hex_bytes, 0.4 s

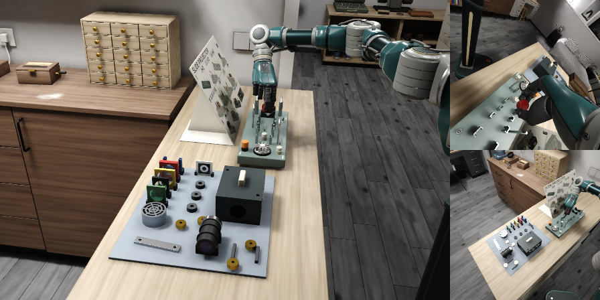R 151 550 1291, -1 100 -2, 9 -1 -100, 17, tips 16 30 124, 24 60 126, 6 64 125, -10 43 56, -22 42 51. Base. Camera 695, 1 49 87, 100 -2 0

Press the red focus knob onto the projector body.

B0847F8AA8077F4B0CF9C7E680A802800800800800800800800800800800800800800800800
